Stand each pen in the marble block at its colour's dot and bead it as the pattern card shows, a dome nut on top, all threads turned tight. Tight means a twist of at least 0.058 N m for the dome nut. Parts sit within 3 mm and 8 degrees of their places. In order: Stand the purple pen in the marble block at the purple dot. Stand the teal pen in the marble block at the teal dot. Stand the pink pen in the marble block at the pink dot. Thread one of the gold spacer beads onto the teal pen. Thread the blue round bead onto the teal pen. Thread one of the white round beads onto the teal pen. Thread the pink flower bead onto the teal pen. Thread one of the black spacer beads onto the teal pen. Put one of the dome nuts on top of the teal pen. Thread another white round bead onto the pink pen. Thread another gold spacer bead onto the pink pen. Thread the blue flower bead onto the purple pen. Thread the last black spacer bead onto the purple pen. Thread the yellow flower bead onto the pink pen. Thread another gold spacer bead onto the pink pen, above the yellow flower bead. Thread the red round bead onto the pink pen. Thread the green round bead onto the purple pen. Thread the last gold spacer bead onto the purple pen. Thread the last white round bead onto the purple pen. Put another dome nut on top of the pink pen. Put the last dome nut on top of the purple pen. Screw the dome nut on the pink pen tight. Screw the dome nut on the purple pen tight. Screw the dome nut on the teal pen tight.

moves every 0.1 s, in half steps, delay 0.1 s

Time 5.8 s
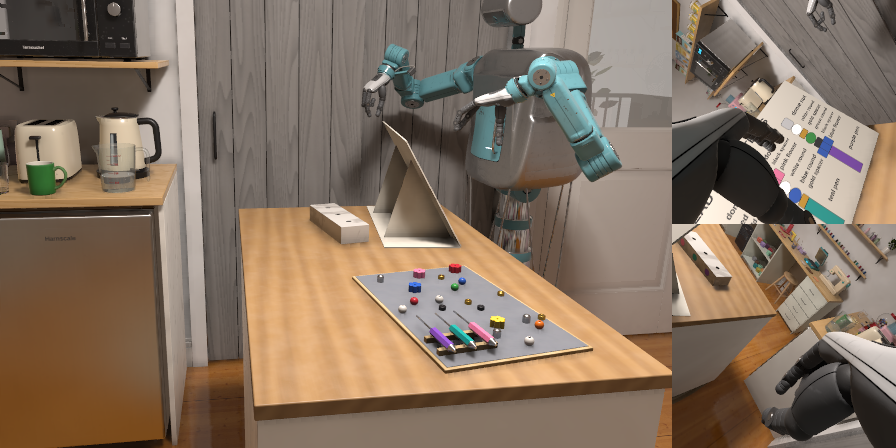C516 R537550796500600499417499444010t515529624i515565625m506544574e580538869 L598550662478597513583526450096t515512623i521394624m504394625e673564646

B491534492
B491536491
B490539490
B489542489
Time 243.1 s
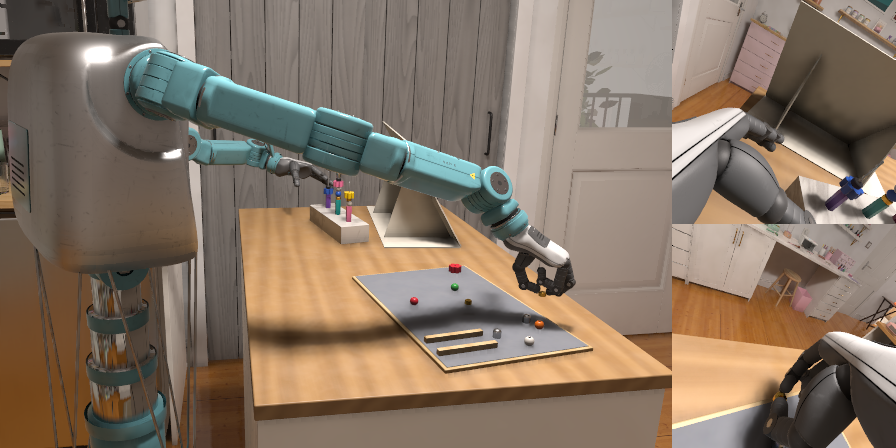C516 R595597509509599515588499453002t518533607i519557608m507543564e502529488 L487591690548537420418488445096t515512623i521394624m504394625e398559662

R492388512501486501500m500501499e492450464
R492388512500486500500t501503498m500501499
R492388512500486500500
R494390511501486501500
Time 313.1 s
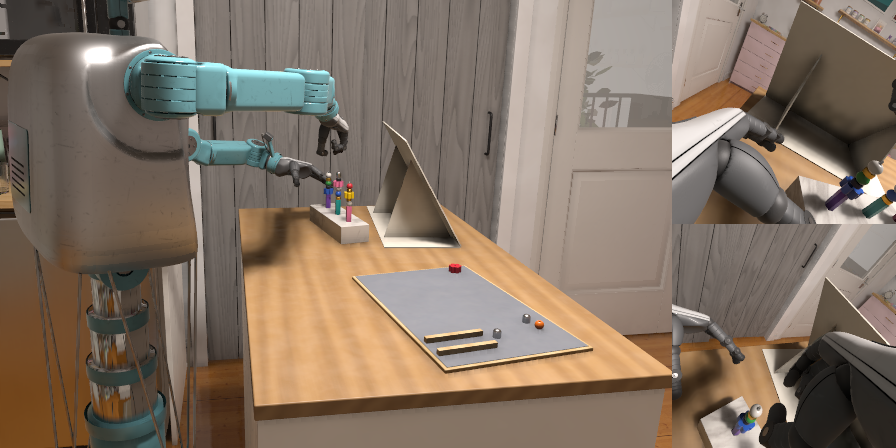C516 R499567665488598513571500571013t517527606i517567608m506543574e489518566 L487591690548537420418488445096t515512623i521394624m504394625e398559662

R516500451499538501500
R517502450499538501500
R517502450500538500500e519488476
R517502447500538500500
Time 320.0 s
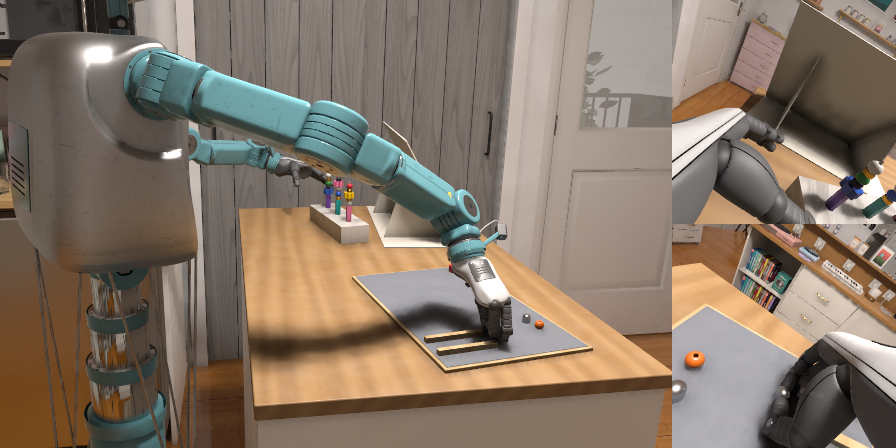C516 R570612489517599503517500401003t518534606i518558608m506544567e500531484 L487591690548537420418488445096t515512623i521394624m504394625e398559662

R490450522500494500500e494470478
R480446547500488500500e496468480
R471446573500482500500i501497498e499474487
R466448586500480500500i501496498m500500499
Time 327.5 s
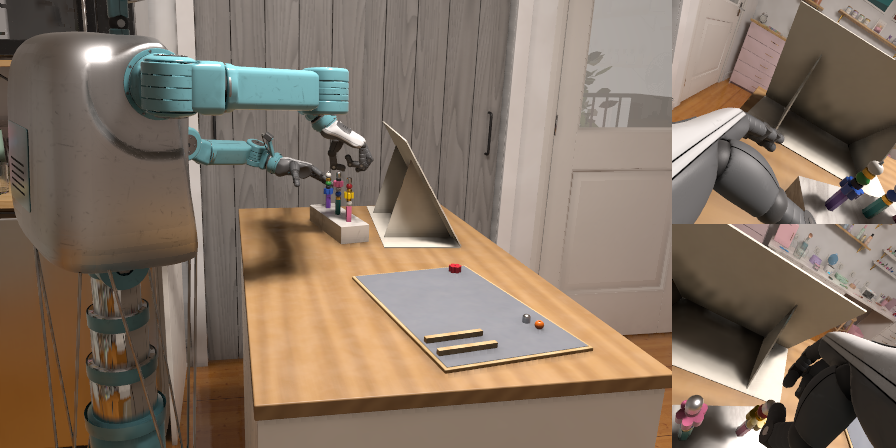C516 R511568633503598517598500482012t518528606i518566608m506543574e496516557 L487591690548537420418488445096t515512623i521394624m504394625e398559662

R510408484e510452481
R513400475e512450474
R516396473e509448474
R521406463e511450464
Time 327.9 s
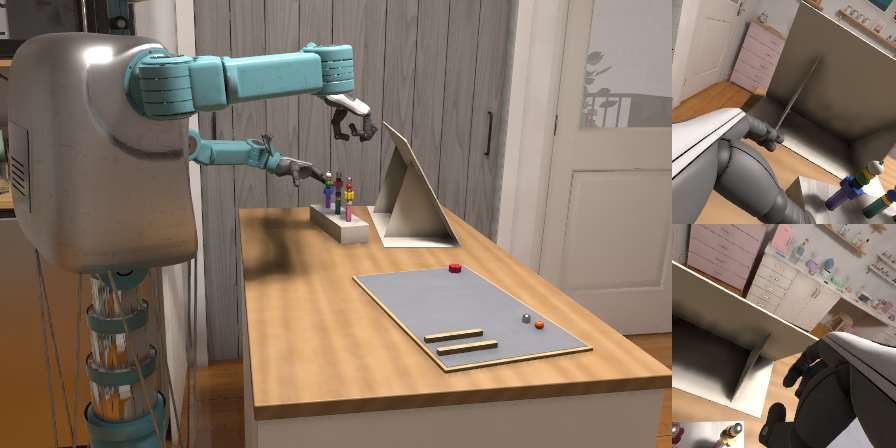C516 R514547628503599517598500482012t518528606i518566608m506543574e498505552 L487591690548537420418488445096t515512623i521394624m504394625e398559662

R529420445
R541444426
R549472411
R553492405
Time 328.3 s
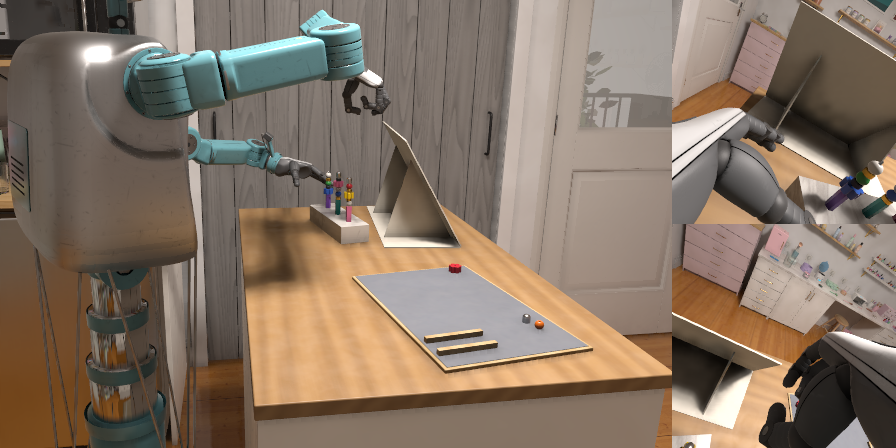C516 R522535613503599517598500482012t518528606i518566608m506543574e504500538 L487591690548537420418488445096t515512623i521394624m504394625e398558662

R554500404e522506404
R553500403e515504402
R553500403e507506403
R553500403e501508408
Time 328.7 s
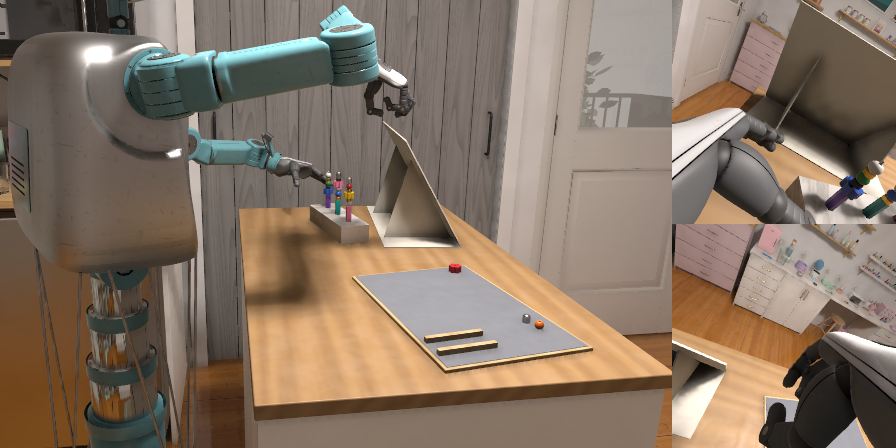C516 R534535593503599517598500482012t518528606i518566608m506543574e507501517 L487591690548537420418488445096t515512623i521394624m504394625e398559662

R554500404e496510410
R553500405e491512414
R551500404e485510417
R553500403
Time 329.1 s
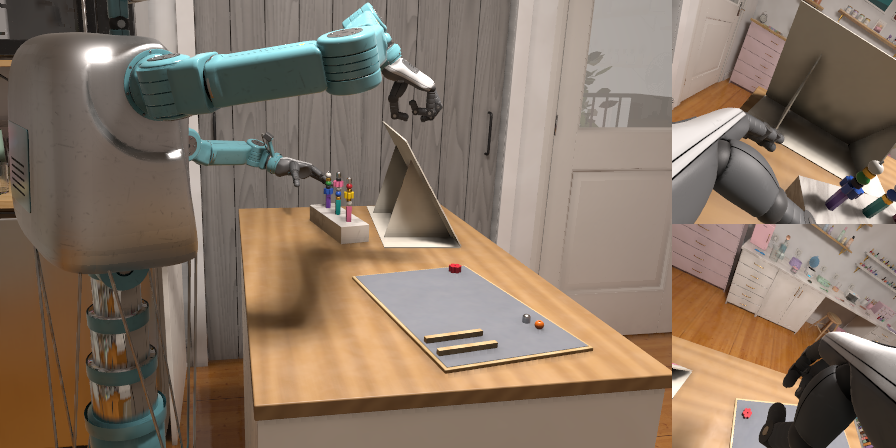C516 R545535572503599517598501482012t518528606i518566608m506543574e506503498 L487591690548537420418488445096t515512623i521394624m504394625e398559662

R553500403
R554500404
R554500404
R553500403
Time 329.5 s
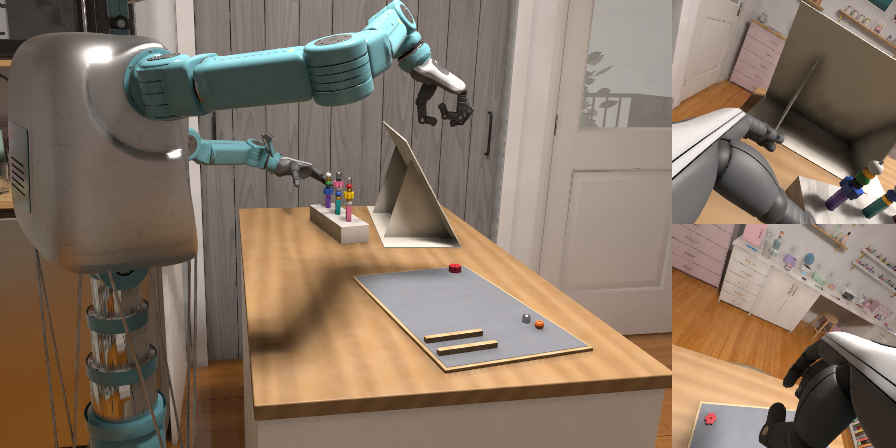C516 R557535552502599517598501482012t518528606i518566608m506543574e501507484 L487591690548537420418488445096t515512623i521394624m504394625e398559662

R553500403
R553500403
R554500404
R553500405
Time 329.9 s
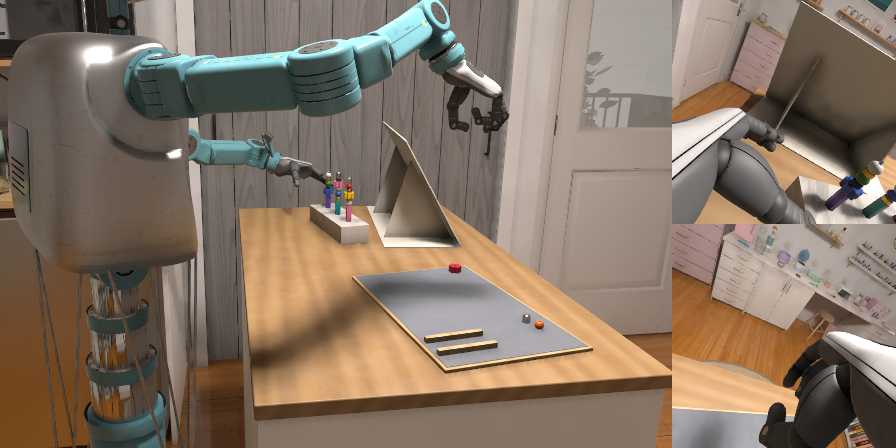C516 R569535531502599517598501482012t518528606i518566608m506543574e497509475 L487591690548537420418488445096t515512623i521394624m504394625e398559662

R551500404
R551510407e488502484
R548528412e491504484
R537556430e491512484
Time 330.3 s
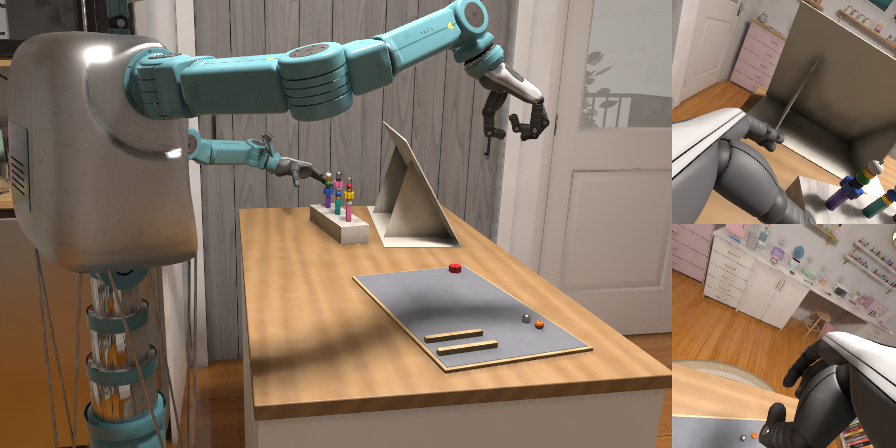C516 R580537512502599517598501482012t518528606i518566608m506543574e494510471 L487591690548537420418488445096t515512623i521394624m504394625e398558662

R524586455e490518485
R514602477
R509608486
R506610489
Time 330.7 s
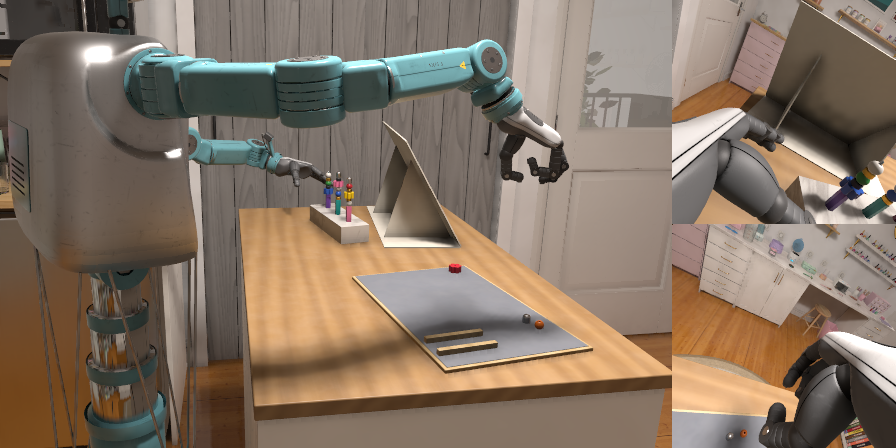C516 R584558505502599517598501482012t518528606i518566608m506543574e493514469 L487591690548537420418488445096t515512623i521394624m504394625e398558662

R505610488
R507608486
R506608489
R506608489
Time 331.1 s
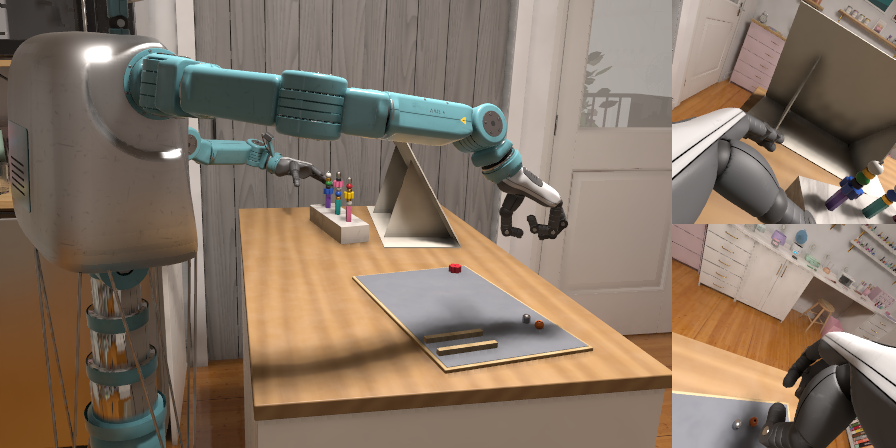C516 R585581502502599517598501482012t518528606i518566608m506543574e494519470 L487591690548537420418488445096t515512623i521394624m504394625e398558662

R507610486e515528526
R506600489e517528531
R508584491
R503560492
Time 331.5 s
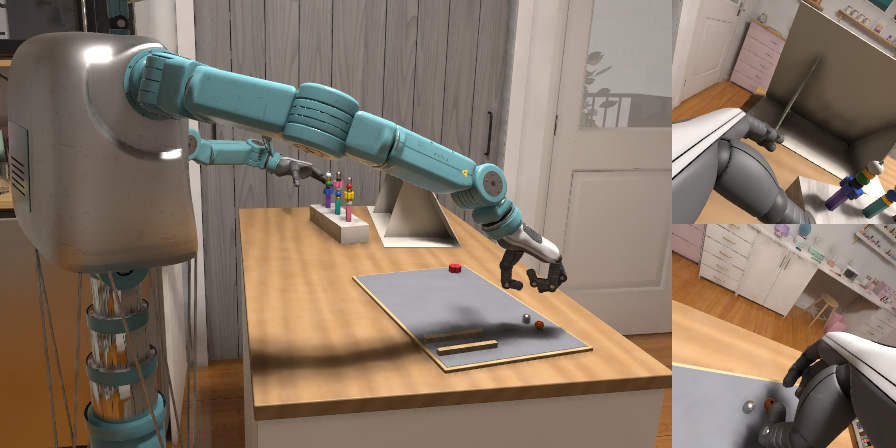C516 R586602500502599517598501482012t518528606i518566608m506543574e497526477 L487591690548537420418488445096t515512623i521394624m504394625e398559662

R502528496
hold
hold
hold
R502512517
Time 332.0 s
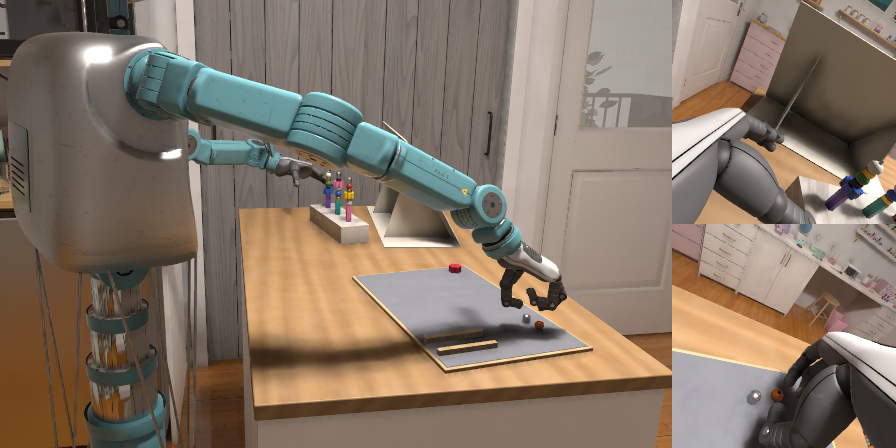C516 R587606499503599517598501482012t518528606i518566608m506543574e498528478 L487591690548537420418488445096t515512623i521394624m504394625e398559662

R504524531
R505530527
R503528513500500497500
R501524504
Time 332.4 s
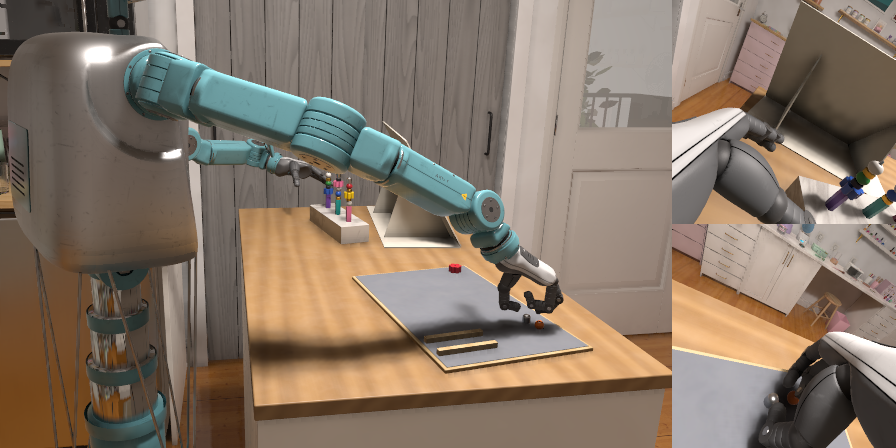C516 R587611504503599517598500482012t518528606i518566608m506543574e499531483 L487591690548537420418488445096t515512623i521394624m504394625e398559662

R500522500500500500500
hold
hold
R500500500
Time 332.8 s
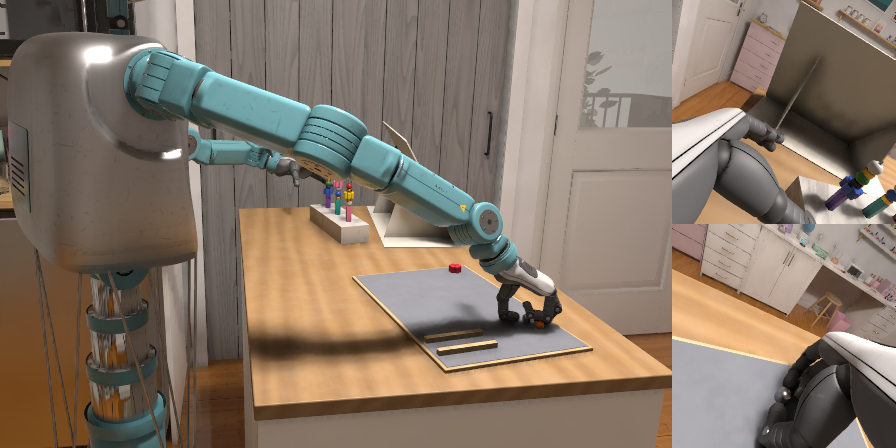C516 R587614504503598517598500482012t518528606i518566608m506543574e500533484 L487591690548537420418488445096t515512623i521394624m504394625e398559662

hold
Rt500503500i500497500
Rt500505500i500494500
hold
Rt500503500i501494500
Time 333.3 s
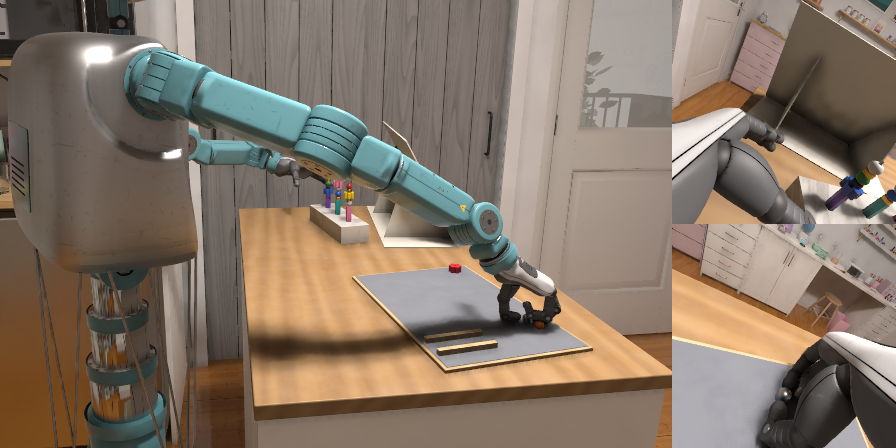C516 R587614504503598517598500482006t518531607i518562608m506543574e500533485 L487591690548537420418488445096t515512623i521394624m504394625e398559662

Ri501494500
Rt500502500i501494500
Rt500498500i500499499
Rt500501498i500498497m500500499
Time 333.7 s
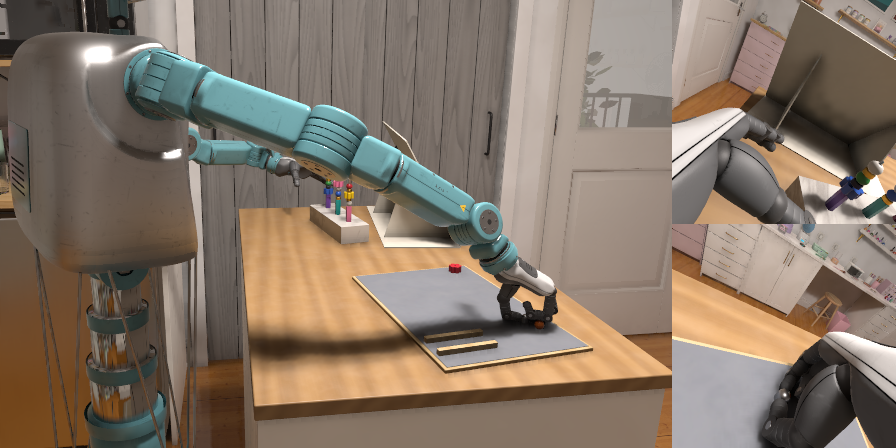C516 R587614504503598517598500482004t518532607i518558609m506543574e500533485 L487591690548537420418488445096t515512623i521394624m504394625e398559662

Rt501504497i501496496m500500497
hold
Rt500505498i501495498m500500497
Ri501494498m500500497
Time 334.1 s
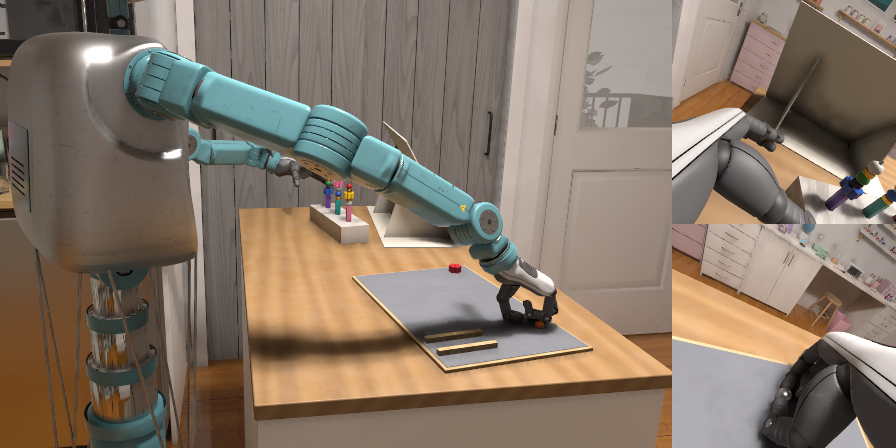C516 R587614504503598517598500482002t519533606i519558608m506544571e500533485 L487591690548537420418488445096t515512623i521394624m504394625e398559662

Rm500500497
Rm500500497
hold
R500498500m500500497
R500490500
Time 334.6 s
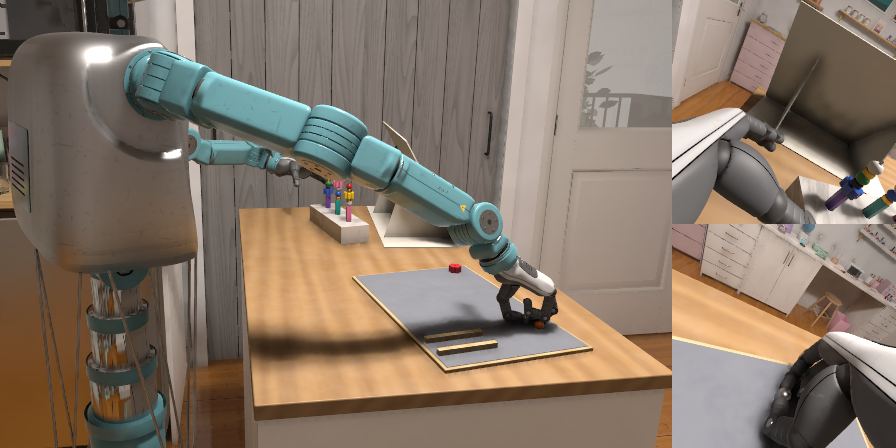C516 R587614504503598517598500482002t518534606i519558608m506544567e500533484 L487591690548537420418488445096t515512623i521394624m504394625e398559662

R500478500
R499458501500498500500m500501497
R498436504500496500500
R495414507500494500500
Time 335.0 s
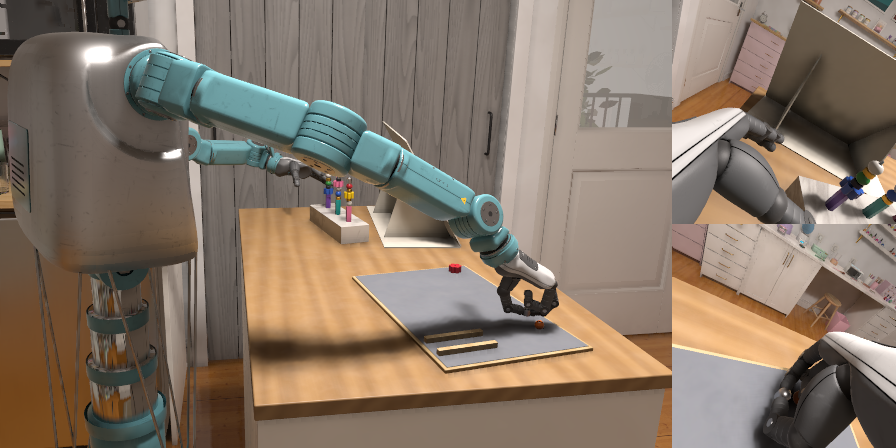C516 R587608505503599517599500483002t518534606i519558608m506544564e499528480 L487591690548537420418488445096t515512623i521394624m504394625e398559662

R492398512500490500500
R492390515500488500500
R493388517501486501500
R493390517501486501500e487464479
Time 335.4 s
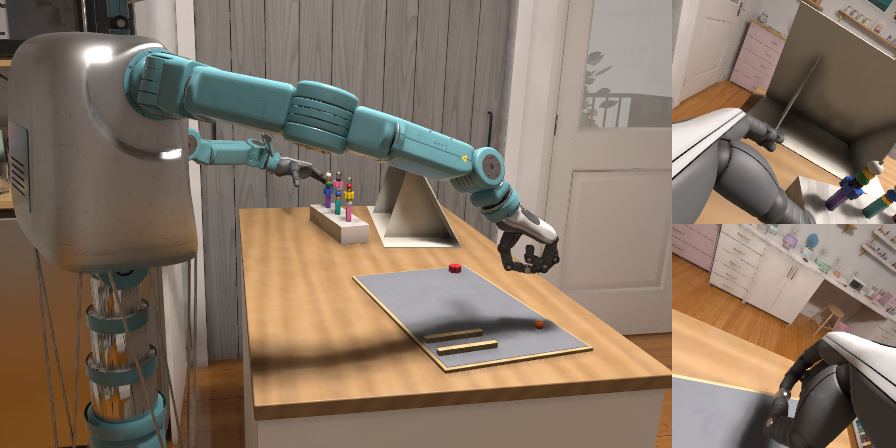C516 R586586507502599517600499490002t518534606i519558608m506545563e495520472 L487591690548537420418488445096t515512623i521394624m504394625e398559662

R492390515501488501500
R492390515500488500500
R492390515499488501500
R493390514499488501500
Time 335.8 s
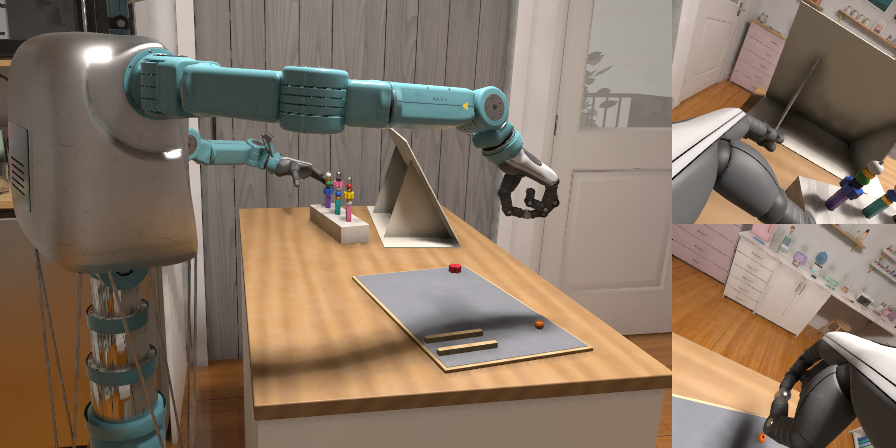C516 R584562511501598517600499500002t518534606i519558608m506545563e494514470 L487591690548537420418488445096t515512623i521394624m504394625e398559662

R492392518501486501500
R485400532501486501500
R476412548500484500500
R464444571500482500500
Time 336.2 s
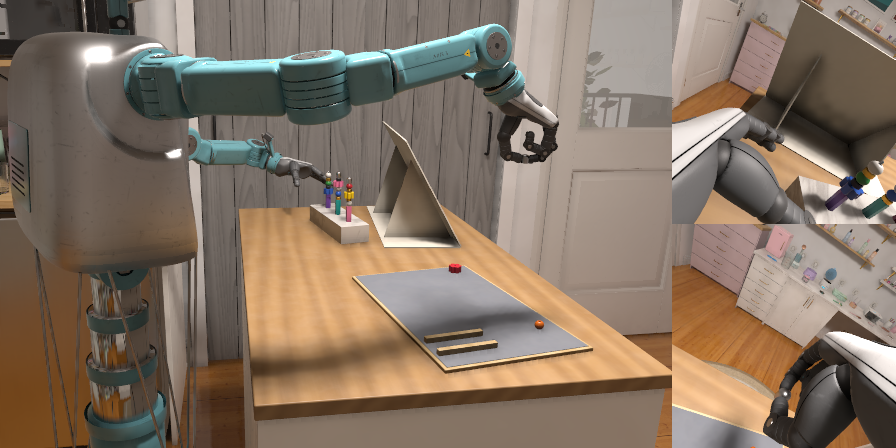C516 R581540516498598518600500510002t518534606i519558608m506545563e495510473 L487591690548537420418488445096t515512623i521394624m504394625e398559662

R456476589500482500500e505490512
R451494599500482500500e506492513
R450498600500480500500e507494517
R449502599501480501500e513492523
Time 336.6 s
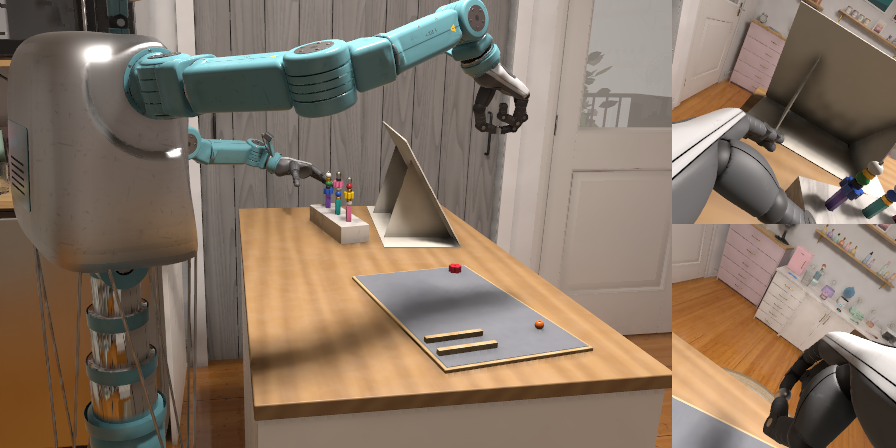C516 R571534535497599517597499523002t518534606i519558608m506545563e497508475 L487591690548537420418488445096t515512623i521394624m504394625e398558662

R450500600501482501500
R449500599500482500500
R449500599500480500500
R449500599501480501500
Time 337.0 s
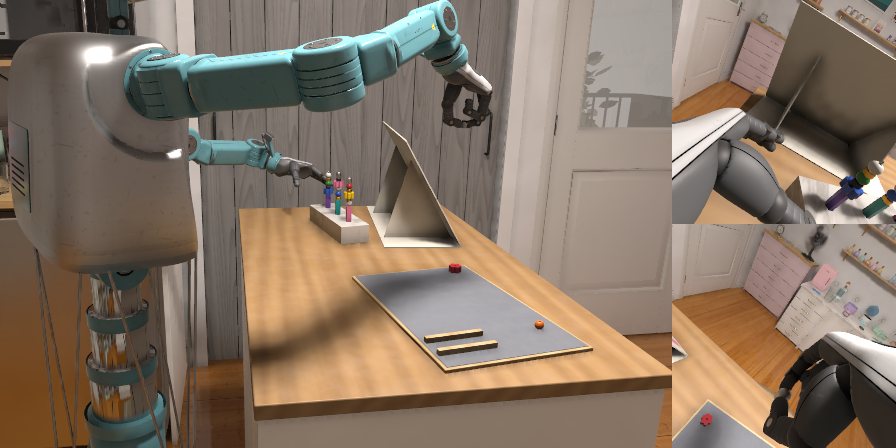C516 R560535556494599516593499536002t518534606i519558608m506545563e500507482 L487591690548537420418488445096t515512623i521394624m504394625e398559662

R450500600501482501500
R450500600500482500500
R449500599500482500500e516488558
R449500599501482501500e516486561
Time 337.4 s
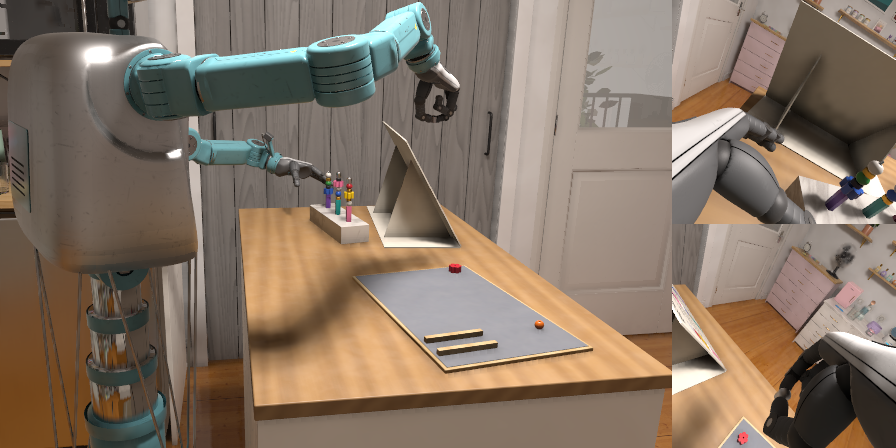C516 R549535577492599515587500549002t518534606i519558608m506545563e505505493 L487591690548537420418488445096t515512623i521394624m504394625e398559662

R449500599501480501500e515488562
R450500600500480500500t501503499i501493496
R450500600500482500500
R449500599501482499500
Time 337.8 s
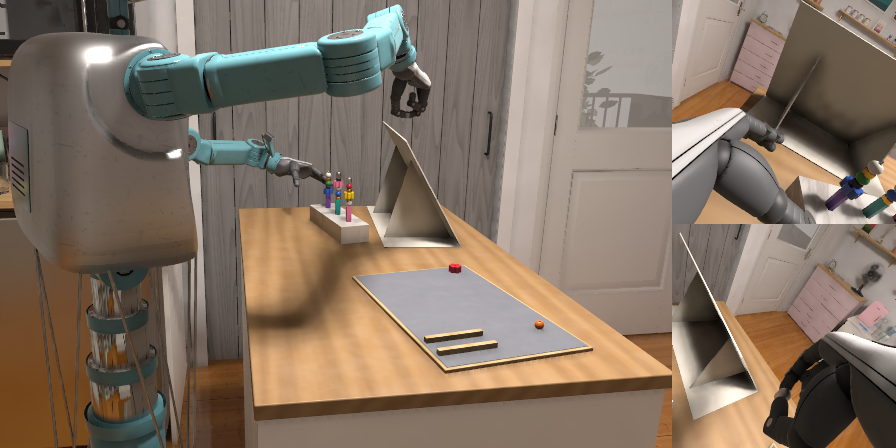C516 R538535598489599513579500561002t518534606i519558608m506545563e507503509 L487591690548537420418488445096t515512623i521394624m504394625e398559662

R449500599501482499500
R449500599500482500500e498490585
R450500600500482500500e490490586
R450500600501482499500e486494587
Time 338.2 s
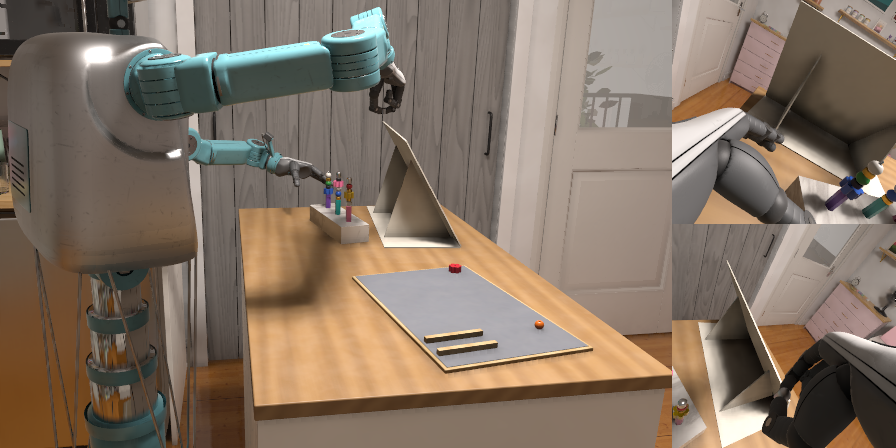C516 R526535619488599512571501571003t519533606i518558608m506545563e507502527 L487591690548537420418488445096t515512623i521394624m504394625e398559662

R449500599503482500500e480498587
R449500599501482501500e473498590
R449500599500480500500
R450508598501480499500
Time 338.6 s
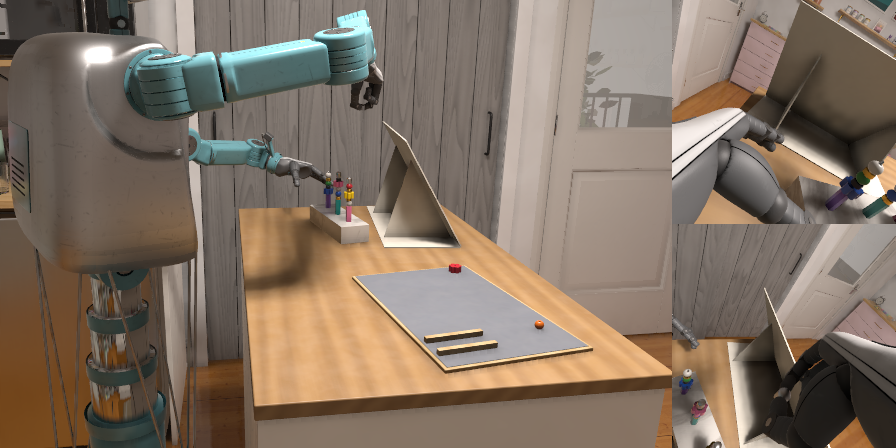C516 R515535640486598510560501580003t519533606i518558608m506545563e501501547 L487591690548537420418488445096t515512623i521394624m504394625e398559662

R452520593501480499500
R463550576501482499500
R472580556501484499500
R483600539501486499500
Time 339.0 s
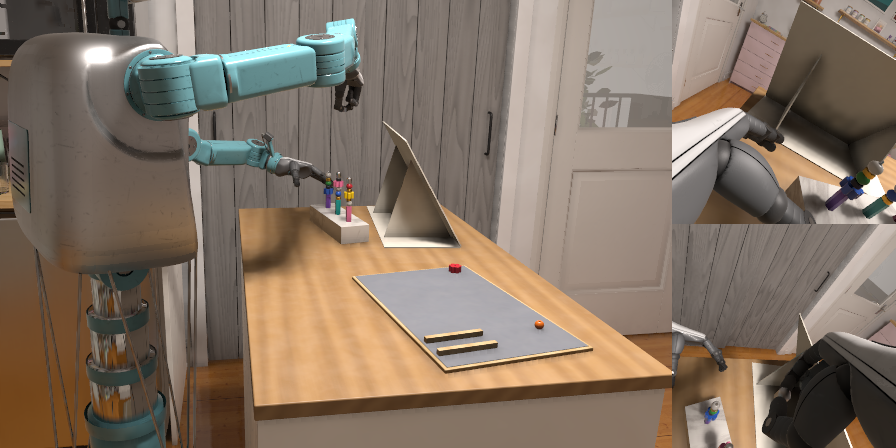C516 R505542658484598508548501588003t519533606i518558608m506545563e492508562 L487591690548537420418488445096t515512623i521394624m504394625e398559662

R485606529501488499500e484552525
R487608525500488500500
R489604523500488500500
R490592522503488500500
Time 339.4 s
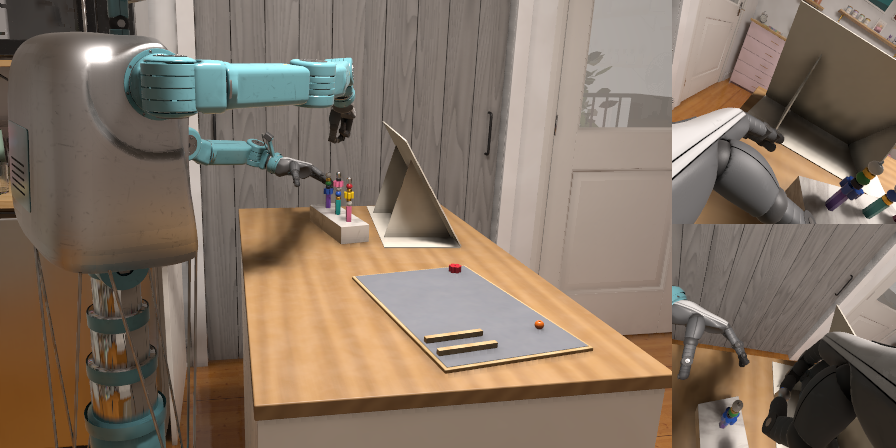C516 R502565664484598506539501592003t519533606i518558608m506545563e487520568 L487591690548537420418488445096t515512623i521394624m504394625e398559662

R492572518501492499500
R495540510500496500500
R497512503
hold
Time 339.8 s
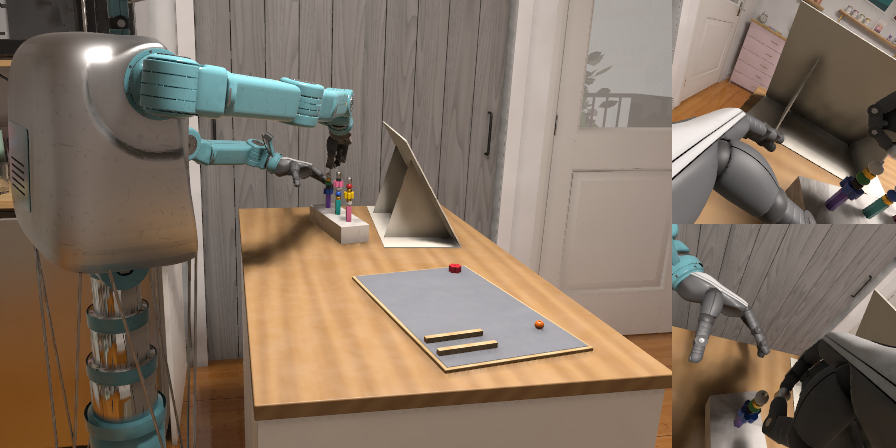C516 R501577667483598506534500594003t519533606i518558608m506545563e482525572 L487591690548537420418488445096t515512623i521394624m504394625e398559662

Rt499504498
R499500501
R490502506
R480504510
